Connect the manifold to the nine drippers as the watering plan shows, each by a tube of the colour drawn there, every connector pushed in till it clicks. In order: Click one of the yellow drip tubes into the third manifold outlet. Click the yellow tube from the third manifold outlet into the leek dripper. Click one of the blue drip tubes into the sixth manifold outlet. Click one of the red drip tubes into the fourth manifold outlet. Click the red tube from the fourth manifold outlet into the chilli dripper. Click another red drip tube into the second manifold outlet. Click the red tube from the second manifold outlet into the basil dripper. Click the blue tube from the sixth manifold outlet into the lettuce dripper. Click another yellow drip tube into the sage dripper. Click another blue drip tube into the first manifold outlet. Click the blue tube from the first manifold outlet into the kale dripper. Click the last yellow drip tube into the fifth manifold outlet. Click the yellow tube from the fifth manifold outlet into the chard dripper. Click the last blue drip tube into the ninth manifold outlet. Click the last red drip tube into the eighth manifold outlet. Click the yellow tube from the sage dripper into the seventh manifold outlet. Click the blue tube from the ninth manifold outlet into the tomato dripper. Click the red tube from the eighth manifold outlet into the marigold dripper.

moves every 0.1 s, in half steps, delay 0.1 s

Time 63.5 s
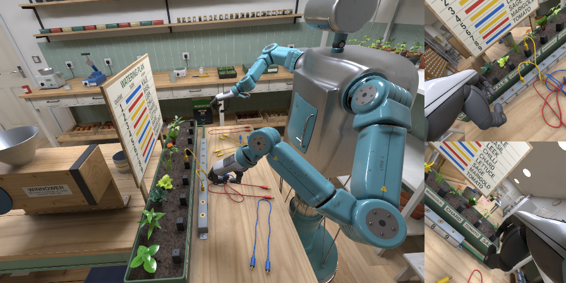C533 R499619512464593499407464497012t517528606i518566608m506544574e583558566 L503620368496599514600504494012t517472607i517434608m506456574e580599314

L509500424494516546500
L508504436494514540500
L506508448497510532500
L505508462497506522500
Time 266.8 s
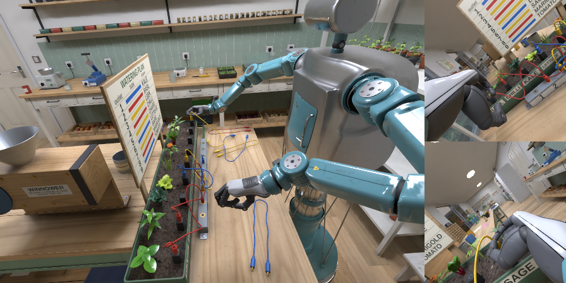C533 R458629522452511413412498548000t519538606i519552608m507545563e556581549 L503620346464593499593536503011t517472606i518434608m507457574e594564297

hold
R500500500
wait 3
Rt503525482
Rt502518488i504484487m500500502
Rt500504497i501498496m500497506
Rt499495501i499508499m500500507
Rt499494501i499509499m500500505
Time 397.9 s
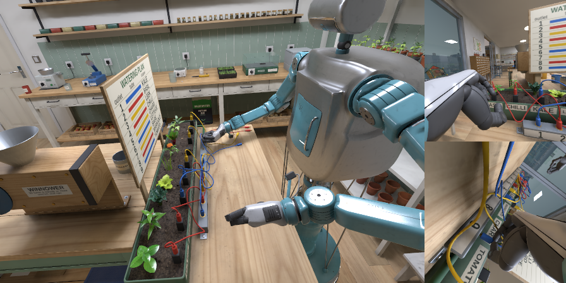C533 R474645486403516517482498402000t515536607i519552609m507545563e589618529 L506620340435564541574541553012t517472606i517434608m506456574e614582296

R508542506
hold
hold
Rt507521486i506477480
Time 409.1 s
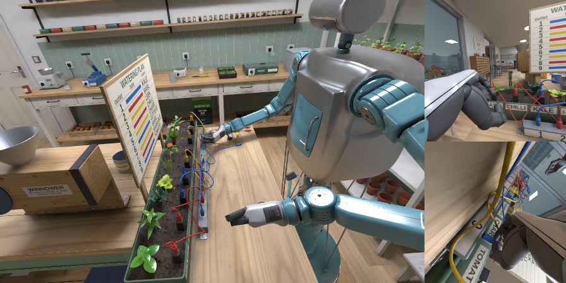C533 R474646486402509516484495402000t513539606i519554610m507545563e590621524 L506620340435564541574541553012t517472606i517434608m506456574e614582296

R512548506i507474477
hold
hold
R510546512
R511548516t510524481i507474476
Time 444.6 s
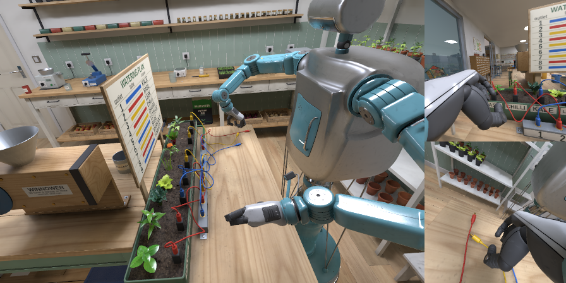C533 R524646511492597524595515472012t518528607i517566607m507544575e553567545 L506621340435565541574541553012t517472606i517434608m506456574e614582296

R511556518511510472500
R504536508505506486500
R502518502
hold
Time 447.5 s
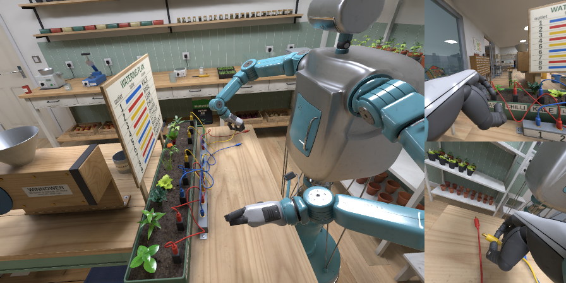C533 R525652514503597525592507463000t518535606i518557607m507544567e550571542 L505621340435565541574541553012t517472606i517434608m506456574e614582296

R456424448469530539500t502516491i503485491m500500497
R452436444467532541500t502518489i504483489m500501498
R448450440466532543500t503520487i505481487
R446462436466530545500t503523485i505479485
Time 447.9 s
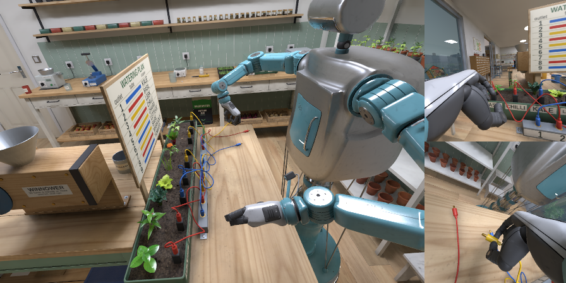C533 R516635503478597506578521441001t518535606i519557607m507544563e559564550 L506621340435565541574541553012t517472606i517434608m506456574e614582296

R444472434466530545500t503524484i505478484
R442482432466532545500
R440490430464532545500e510510504
R442498430466532543500e498514498
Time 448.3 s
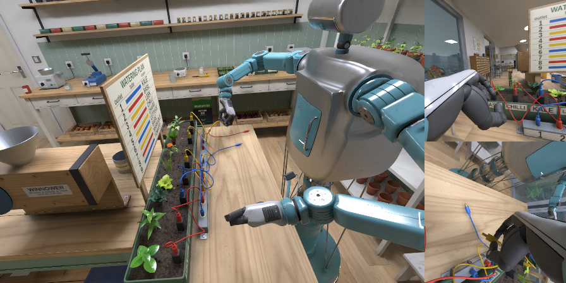C533 R502628488447585492554526420001t518535605i519557607m507545563e565564553 L506621340435565541574541553012t517472606i517434608m506456574e614582296

R448504436471528539500e490522492
R454510442475522533500e483528485
R458514446477518531500e485546481
R460524445479518529500e493582474
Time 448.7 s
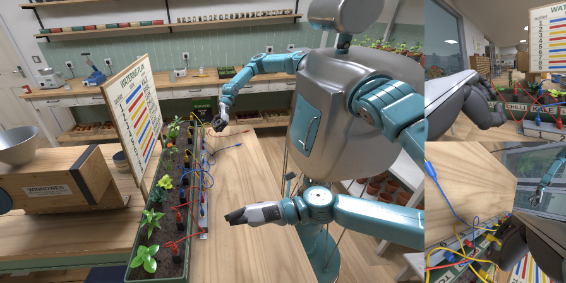C533 R490627475424564490529519406000t518536605i519557607m507545563e563568552 L505621340435565541574541553012t517472606i517434608m506456574e614582296

R458532442479518529500
R456538444479520529500
R458552450479520527500
R463566459481520525500
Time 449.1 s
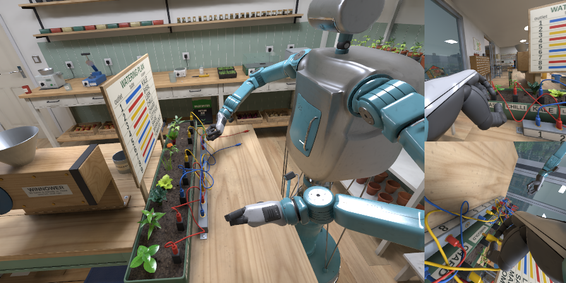C533 R480631462411545491513508401000t518536605i519557607m507545563e563589544 L506621340435565541574541553012t517472606i517434608m506456574e614582296

R477568475487514518500
R492556490494508510500
R498532496498504504500t503521486i505480485
Rt503519488i504481487
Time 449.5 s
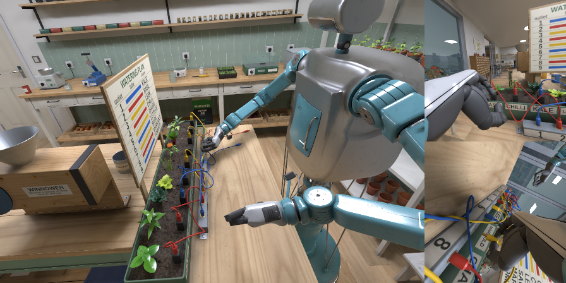C533 R474642457406533496503498400000t518536605i519557607m507545563e570610531 L505621340435565541574541553012t517472606i517434608m506456574e614582296

R500504498t502515491i503485490m500501498
Rt501511494i502488493
Rt501512494m500500499
Ri499488493m500500501
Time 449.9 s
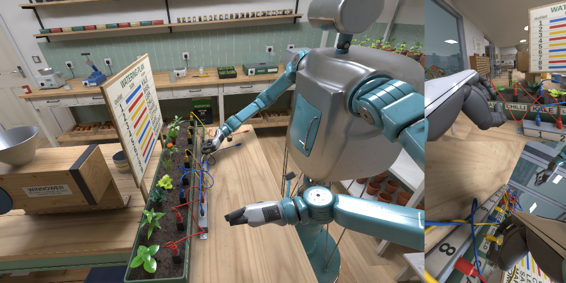C533 R474644457405532497503498400001t518535606i522557608m507546561e570611529 L506621340435565541574541553012t517472606i517434608m506456574e614582296

Ri494490495
hold
hold
Ri503487493m500499500
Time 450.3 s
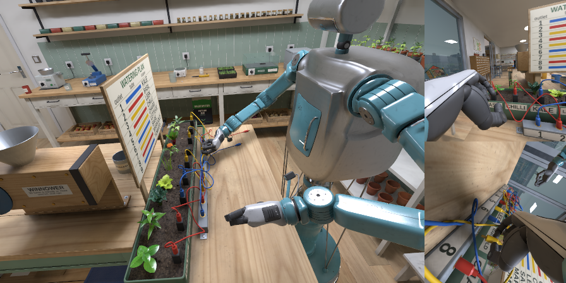C533 R475644457405532497502498400001t517535606i518557608m507546562e570611529 L506621340435565541574541553012t517472606i517434608m506456574e614582296

hold
R502502500498500502500t502511495i502489494
R504506500492500508500t502510496i502490495
R504510502490500508500t502509496i502491495
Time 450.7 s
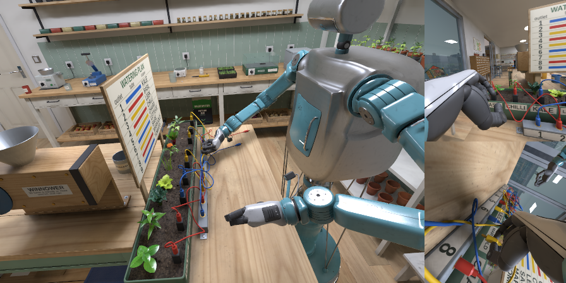C533 R475644457405532497502498400001t517535606i518557608m507545562e571612529 L505621340435565541574541553012t517472606i517434608m506456574e614582296

R502510502t502508496
R500508500i501492496
R500510500t501508497
R500508500t501507497i501493496
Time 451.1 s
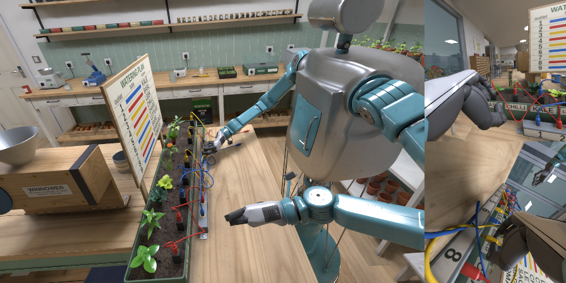C533 R475646457404529495503493400002t517534606i518557608m507545562e574614527 L506621340435565541574541553012t517472606i517434608m506456574e614582296

hold
hold
R500506500t502512495i502489494m500500502
R500512502t503518491i504484490
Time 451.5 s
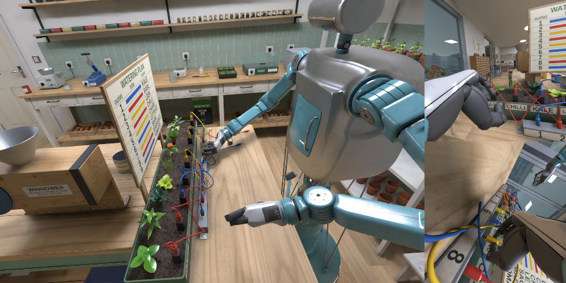C533 R475647457404529495503493400002t517534607i518557608m507545562e574615527 L506621340435565541574541553012t517472606i517434608m506456574e614582296

R502516502t504522486i505480485m500500501
R502518502502500498500t505524484i505478483
R502520502t506526482i506476481m500500499
R502522504502502496500
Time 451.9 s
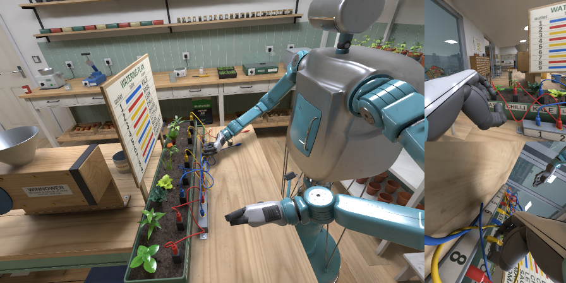C533 R475648457404528495503493400001t515535606i518557608m507545564e574615526 L506621340435565541574541553012t517472606i517434608m506456574e614582296

Rt506525483
R502516502
R500508502500500498500
R500502502500500500500
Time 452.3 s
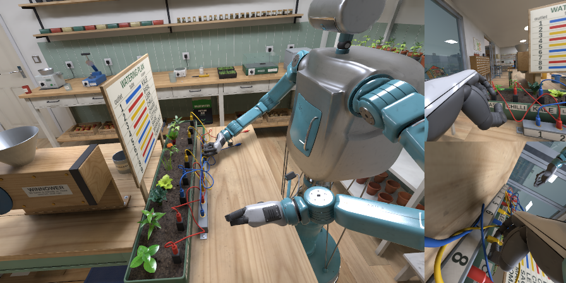C533 R475649457404529496502493400000t515536606i518557608m507545563e574615526 L506621340435565541574541553012t517472606i517434608m506456574e614582296

R500500502
hold
R500502500
hold
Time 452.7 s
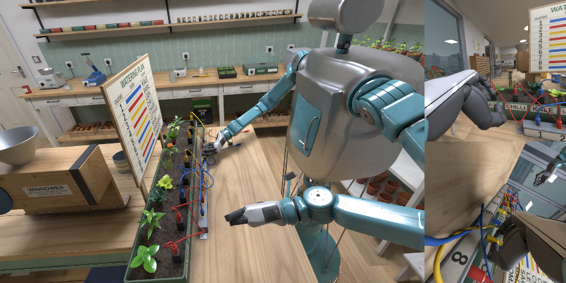C533 R475648457404529496502493400000t516536606i518557608m507545563e574615526 L506621340435565541574541553012t517472606i517434608m506456574e614582296

Ri506476482
Rt504519488i504482487m500500502
Rt503507496i502494496m500499506
Rt502498500i500503499m500497509
Rt502497500i499504499m499499509
Ri499504500
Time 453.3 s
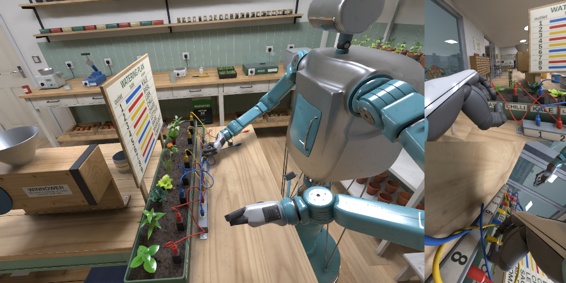C533 R475648457404529496502493400002t517534606i519559608m507542570e574615526 L506621340435565541574541553012t517472606i517434608m506456574e614582296

R500500500t501497500i499504500m500501502
R500492500504498506500t500497500i499504500m500501501
R502486500508498510500i499502500
R502484500508498510500
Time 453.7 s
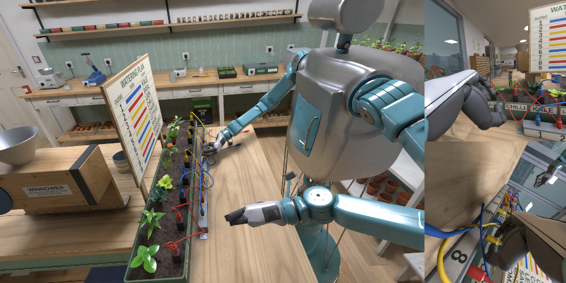C533 R475648457404526496503496400008t518530606i518564608m506544574e574615526 L505621340435565541574541553012t517472606i517434608m506456574e614582296

R502486498508498510500
R502490500
hold
hold
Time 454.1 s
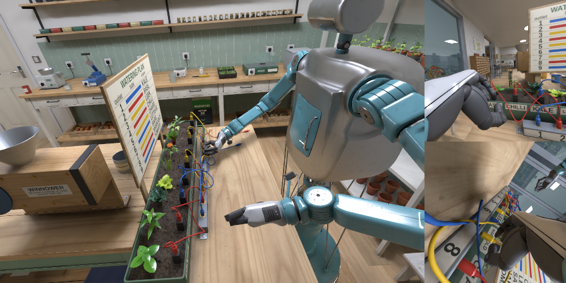C533 R476645457402521496504500400009t518530606i518564608m506544574e575616527 L506621340435565541574541553012t517472606i517434608m506456574e614582296

hold
R500502496i500499500
R500502494t501504499i501496499m500500498
Rt500502500i500498500m500499500
Rt500504500i501495500m500500501
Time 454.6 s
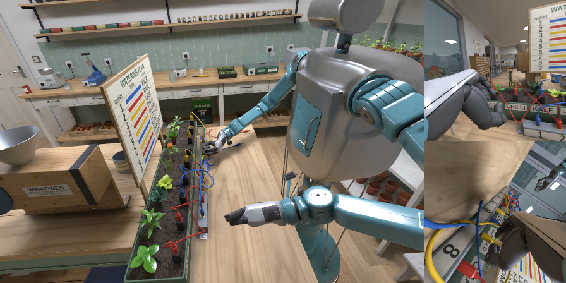C533 R476645456402521496504500400006t518532606i518562607m506544573e575616526 L506621340435565541574541553012t517472606i517434608m506456574e614582296

Rm500500501
Ri501495500
Rt500501500i500495500
Rt500497500i500495500
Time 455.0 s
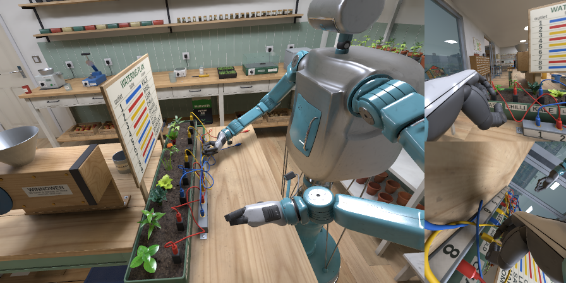C533 R476645456402521496504500400001t518534606i519558608m506543574e575616526 L506621340435565541574541553012t517472606i517434608m506456574e614582296

Ri500495500
Rt500504498i500497498m500500499
Rt501510496i502493495m500500497
Rt501514494i502491493m500500497
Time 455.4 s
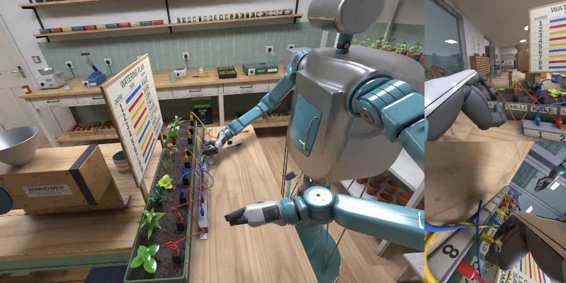C533 R476645456402521496504500400000t517534606i519554608m506543574e575616526 L506621340435565541574541553012t517472606i517434608m506456574e614582296

Rt502513494i502489493m500500497
Rt502514493i501487492m500500497
Rt502516491i501485490m500500497
Rt503517490i503484489m500500497
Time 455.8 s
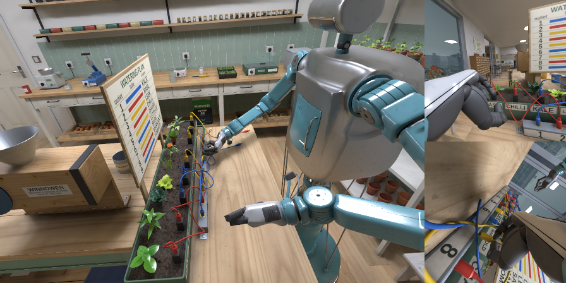C533 R476644456402521496504500400000t517537606i520554608m506543569e575616526 L506621340435565541574541553012t517472606i517434608m506456574e614582296

Rm500500497
Ri503484489m500500497
hold
Ri504484489m500501497
R502508502t503519488i504482487
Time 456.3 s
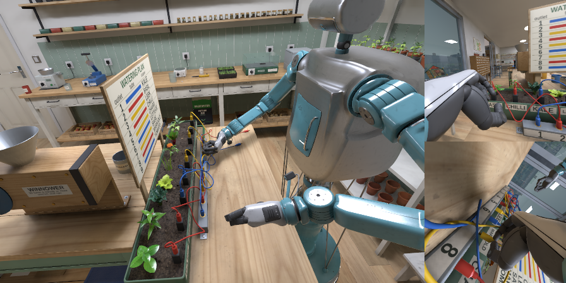C533 R476645456402521496504500400000t517537606i519553608m506543565e575616526 L506621340435565541574541553012t517472606i517434608m506456574e614582296

R502512502t503520487
R504518504i504481486m500501499
R504524506t504520487
R504528508
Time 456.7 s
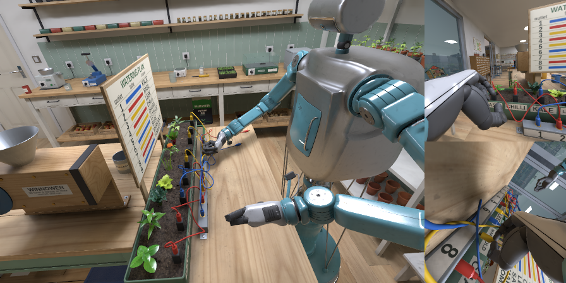C533 R476645456402520495505499400000t517537606i519553608m506545563e575616526 L506621340435565541574541553012t517472606i517434608m506456574e614582296

R504532508
R504536510
R506540510
R506542512t505520487i505479484
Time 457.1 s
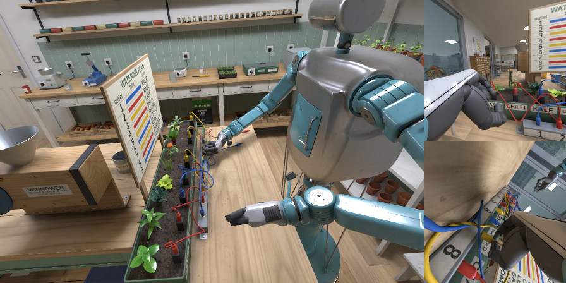C533 R476645456402519495505499400000t516538606i519554609m506545563e576616525 L506621340435564541574541553012t517472606i517434608m506456574e614582296

R506536510
hold
hold
R506530506
R504522504
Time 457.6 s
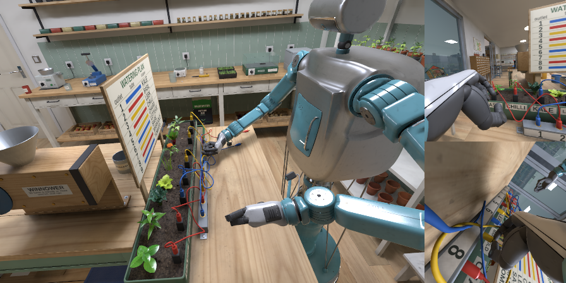C533 R476646457402519495505498400000t515539606i519554610m506545563e576617525 L506621340435564541574541553012t517472606i517434608m506456574e614582296

R502512502
R500502500
R500498498
R500498498502500500500
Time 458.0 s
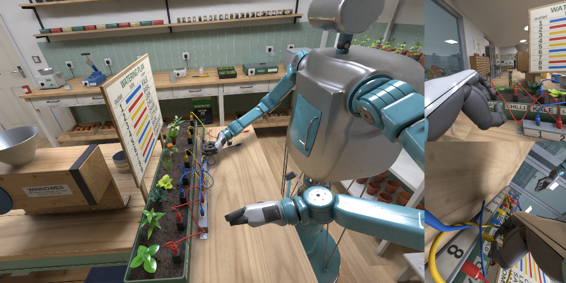C533 R475646457402521495504499400000t516538606i519554610m506545563e575616526 L506621340435565541574541553012t517472606i517434608m506456574e614582296

R500498500
Rt503518488i504482486
Rt502514492i503486490m500500499
Rt502512492i503488491
Rt501506496i501495495m500499504
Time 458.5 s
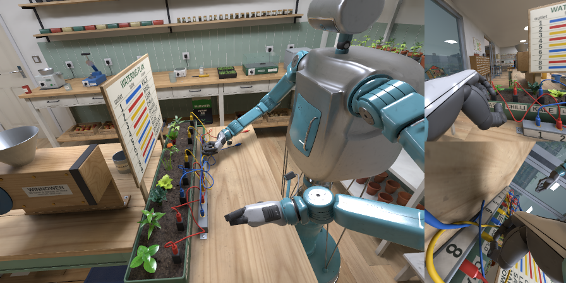C533 R475646457402521496505500400000t517538607i519553609m506545562e575616526 L505621340435565541574541553012t517472606i517434608m506456574e614582296

Rt501498499i500504498m500500507
Rt500495500i499508499m500499507
Rt500495501i499508500
Rt500496500m500500502
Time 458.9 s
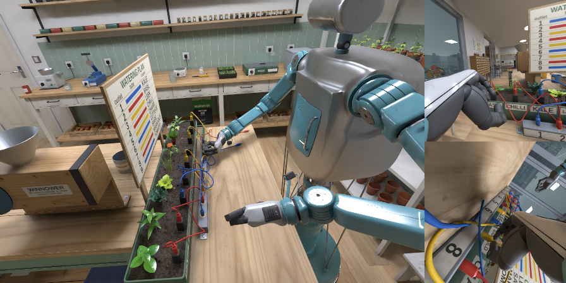C533 R475646457402521496505500400001t518535606i518558607m506544569e575616526 L506621340435565541574541553012t517472606i517434608m506456574e614582296

Rt500499500i500502500m500500502
Rm500500502
R508498500t500495501i500504500m500500502
R524492503i499504500m500500502
R544486512502498492500t500496500m500500503
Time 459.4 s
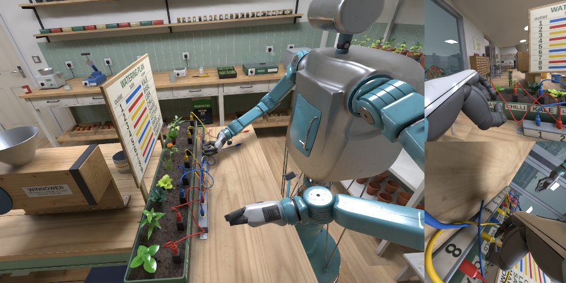C533 R476646457402521496505500400007t517531607i518563608m506544572e576616526 L505621340435565541574541553012t517472606i517434608m506456574e614582296

R561480522507494476500
R569478532509490460500
R569482541512488448500
R564490544514486442500t500501500i500499500e449364574
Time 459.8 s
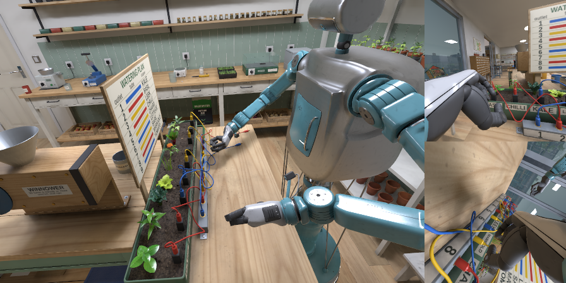C533 R488642460407536493509503400012t518528607i517566608m506544574e577605539 L506621340435565541574541553012t517472606i517434608m506456574e614582296

R556496544514488442500
R551500542512490444500
R546502544512490444500
R546504544512488442500
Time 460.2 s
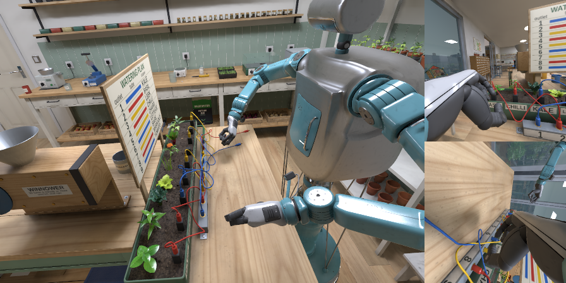C533 R501642469429570491519507402011t518529607i517565608m506544574e568580551 L506621340435565541574541553012t517472606i517434608m506456574e614582296

R546508544514486440500
R550518546514484436500
R548528546514484436500
R543540542512488442500
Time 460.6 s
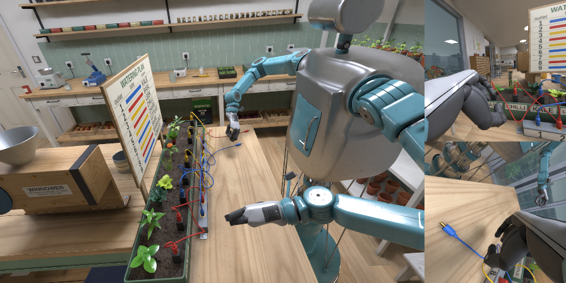C533 R514645479466594495531506405011t518529607i517565608m506544574e565573552 L506621340435565541574541553012t517472606i517434608m506456574e614582296

R533546533510490454500
R521546521507492468500
R512536510505496482500
R504518504
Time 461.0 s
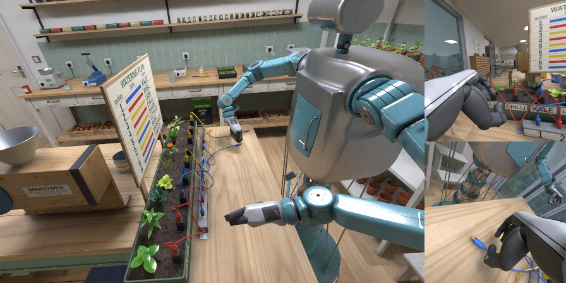C533 R522654486500600500540500408011t518529607i517565608m506544574e559577547 L505621340435565541574541553012t517472606i517434608m506456574e614582296

hold
hold
R500506502
R502514504502500500500
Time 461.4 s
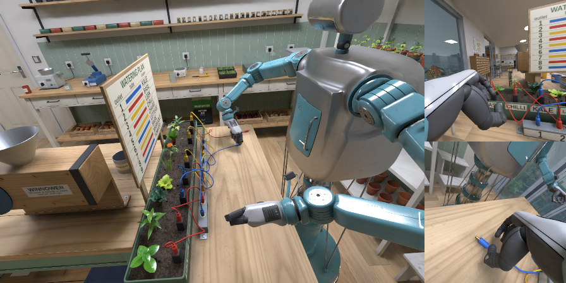C533 R523657487503600501540500408011t518529607i517565608m506544574e559578546 L506621340435565541574541553012t517472606i517434608m506456574e614582296

R504526504
R502532502
R500530500
R500522500
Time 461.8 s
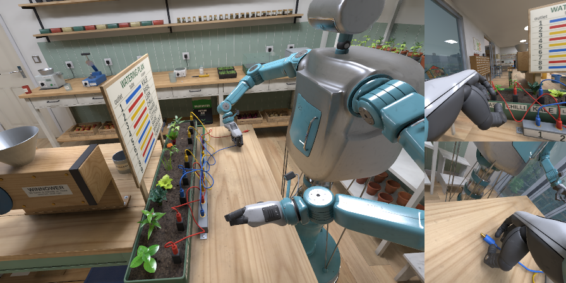C533 R524662488503600502540500408011t518529607i517565608m506544574e558580545 L506621340435565541574541553012t517472606i517434608m506456574e614582296

R500510500
Rt500502500i500497500
Rt500504500i501495500
Rt500504500i501495500
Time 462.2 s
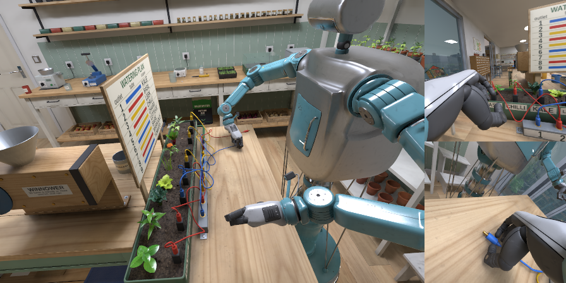C533 R524664488503600502540500409008t518530607i518563608m506544574e558582545 L506621340435565541574541553012t517472606i517434608m506456574e614582296

Rt500503500i501495500
Rt500502500i500495500
Rt500500499i500499500
Rt501505496i501494496m500500498
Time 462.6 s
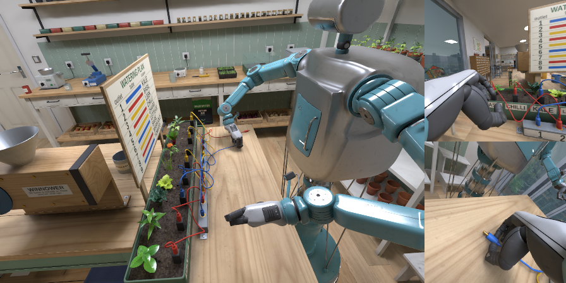C533 R524664488503600502540500409003t517533607i518558608m506544574e558582545 L506621340435565541574541553012t517472606i517434608m506456574e614582296

R500502500t502513492i503488492m500500497
Rt502518490i503484489m500500497
Rt502516491m500500497
Rt503517492i500483490m500500497
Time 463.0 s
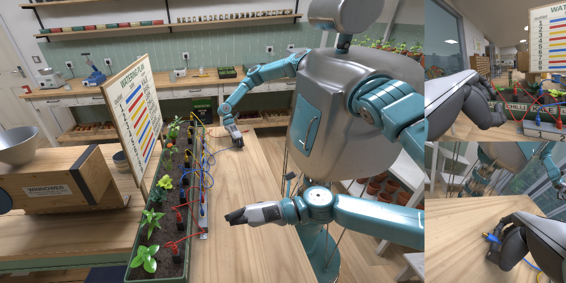C533 R524665488503600502540500408000t517535604i521557606m506544571e558582545 L506621340435565541574541553012t517472606i517434608m506456574e614582296

Rm500500497
Rm500500497
Rm500500497
R500498500t503519489i504481487m500500497
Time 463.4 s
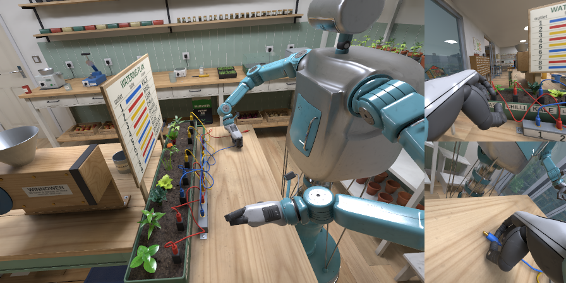C533 R524664488503600502540500409000t518535605i519557607m507544567e558582545 L506621340435565541574541553012t517472606i517434608m506456574e614582296

R498482500t504522486i505478484m500500497
R496462500502504506500t504524485i505477483m500500497
R490436502503512518500m500501498e525456533
R484416503505518532500e538442543
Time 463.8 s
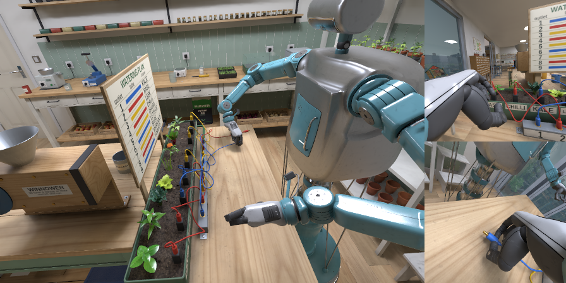C533 R523659488499600503538503408000t518535605i519557607m507544564e559580546 L505621340435565541574541553012t517472606i517434608m506456574e614582296

R472408507508526542500
R460410509510532550500
R448418508508534556500
R442430508508534558500
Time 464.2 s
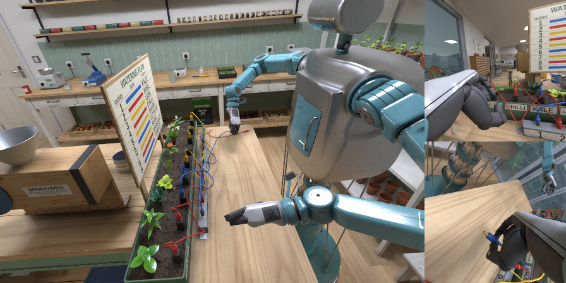C533 R515640490468594512515518403000t518535605i519557607m507545563e569568555 L506621340435565541574541553012t517472606i517434608m506456574e614582296

R436440510510534558500
R432448512510536558500
R426456511510536560500
R420462511510536560500
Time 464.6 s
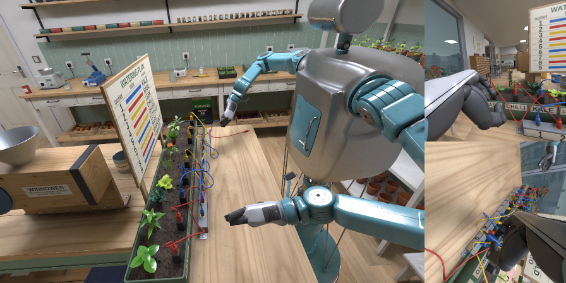C533 R500626493438572531481524405000t518535605i519557607m507545563e573566557 L506621340435565541574541553012t517472606i517434608m506456574e614582296

R413468513510536560500
R407476515510536560500
R401484516510536560500
R397494516510536558500e444570438
